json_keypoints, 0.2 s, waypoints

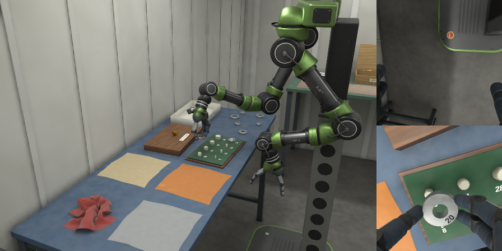R 481 147 978, -1 -3 -100, -25 -97 4, 37, tips 0 -27 145, 12 27 146, -12 28 147. L 117 213 803, 19 -6 -98, -98 7 -20, 126, tips 0 75 145, 12 -74 147, -12 -74 147. Base. Camera -122 1648 1690, 38 -85 -38, -91 -40 -1
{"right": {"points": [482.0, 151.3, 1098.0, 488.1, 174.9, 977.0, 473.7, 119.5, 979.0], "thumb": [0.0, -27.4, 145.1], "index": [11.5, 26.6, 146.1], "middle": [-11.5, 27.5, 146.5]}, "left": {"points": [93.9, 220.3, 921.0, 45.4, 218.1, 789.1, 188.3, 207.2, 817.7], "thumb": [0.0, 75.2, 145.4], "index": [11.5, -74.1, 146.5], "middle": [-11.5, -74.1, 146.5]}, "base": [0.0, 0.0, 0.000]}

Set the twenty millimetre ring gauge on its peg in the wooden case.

{"right": {"points": [477.9, 179.7, 1099.7, 482.3, 197.3, 979.2, 471.7, 155.4, 980.4], "thumb": [0.0, -15.3, 141.6], "index": [11.5, 17.2, 144.0], "middle": [-11.5, 17.1, 144.3]}, "left": {"points": [94.2, 219.5, 921.2, 45.7, 217.4, 789.3, 188.5, 206.5, 817.9]}, "base": [-0.2, -0.5, 0.000]}
